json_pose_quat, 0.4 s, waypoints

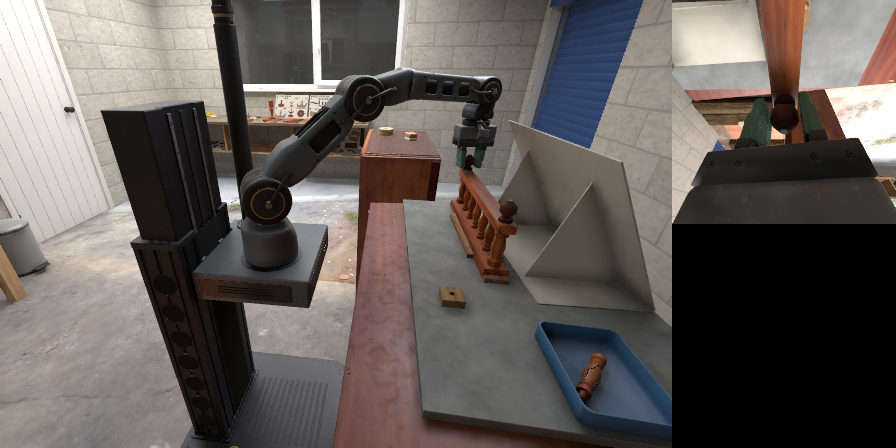R 581 243 165, 1 0 -100, -99 -13 -1, 36. Base. Camera 316 -665 398, -11 89 -44, 99 13 0
{"arm": {"position": [0.581, 0.243, 0.165], "rotation": [0.006, -0.751, 0.660, -0.004], "gripper": 0.036}, "base": [0.000, 0.000, 0.000]}

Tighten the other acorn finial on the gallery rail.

{"arm": {"position": [0.581, 0.243, 0.164], "rotation": [0.002, -0.867, 0.498, -0.004], "gripper": 0.000}}
